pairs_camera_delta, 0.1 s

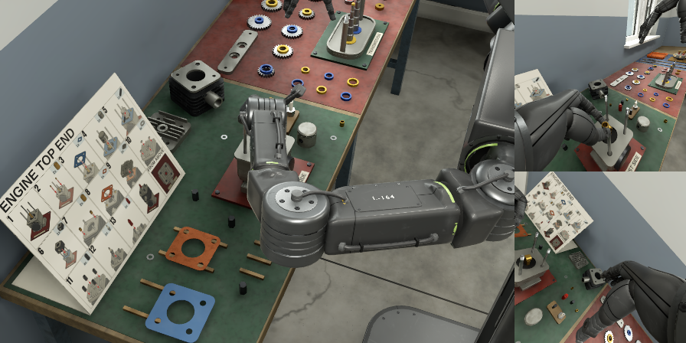R 117 -347 1441, 0 68 73, -99 -10 9, 81, tips 13 -10 103, 18 89 104, 3 90 105, -11 90 102, -24 88 86. L 31 -108 1343, 42 29 86, 67 54 -51, 2, tips 12 -30 105, 13 -49 105, 5 -38 54, -8 -35 48, -18 -35 44. Base. Camera 1954, 1 -68 -73

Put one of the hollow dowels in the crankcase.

R: position x=+0 y=+0 z=+0 | L: position x=+3 y=-3 z=+9 rotation rx=+0.3 ry=-0.2 rz=-0.2 grip=-2 thumb thumb_x=+1 thumb_y=-8 thumb_z=-3 index index_x=+1 index_y=+8 index_z=-3 middle middle_x=+0 middle_y=+0 middle_z=+0 ring ring_x=+0 ring_y=+0 ring_z=+0 little little_x=+0 little_y=+0 little_z=+0 | base forward=+0 left=+0 turn_left=+0.0
